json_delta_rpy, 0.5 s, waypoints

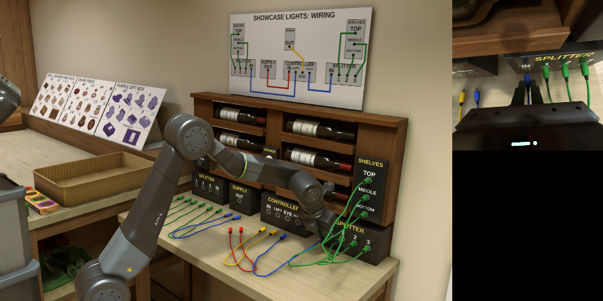R 686 -247 841, 55 0 -84, 0 -100 0, 12. Base. Camera -347 -797 1414, 70 66 -26, 69 -72 1

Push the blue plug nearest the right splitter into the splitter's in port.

{"arm": {"position": {"x": 11.0, "y": -0.1, "z": -1.7}, "grip": 0.00}}
